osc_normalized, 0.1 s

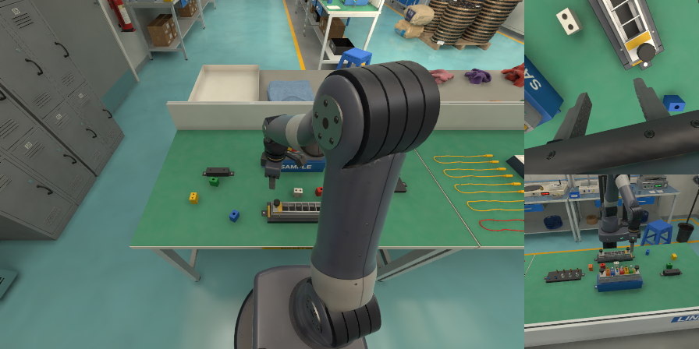R 447 111 143, -1 0 -100, -98 22 1, 56. Base. Head 0 52. Camera 16 154 713, 62 0 -78, 0 -100 0

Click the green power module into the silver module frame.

[0.043, 0.138, -0.036, 0.001, 0.000, 0.240, -0.02, 0.000, 0.000, 0.000, 0.000, 0.000]
